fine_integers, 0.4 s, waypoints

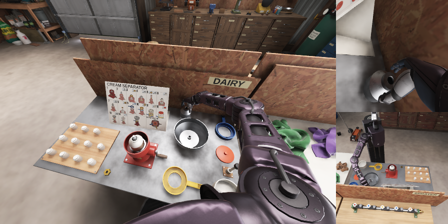R 602 -320 73, 0 0 -100, 97 25 0, 69, tips 13 -1 104, 20 80 106, 5 80 105, -9 33 56, -18 33 50. Base. Head -18 50. Camera 125 -27 680, 61 -20 -77, -31 -95 0
60184,-32049,7304,19181,24873,5,6902,1297,-138,10448,2002,8035,10560,542,8013,10501,-865,3344,5560,-1819,3318,4954,0,0,0,-3133,8735

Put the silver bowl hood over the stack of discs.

60201,-32056,7336,19176,24869,5,3711,1303,1578,10459,2000,6331,10567,540,6403,10508,-873,3356,5559,-1749,3324,4898,0,2,0,-3131,8734
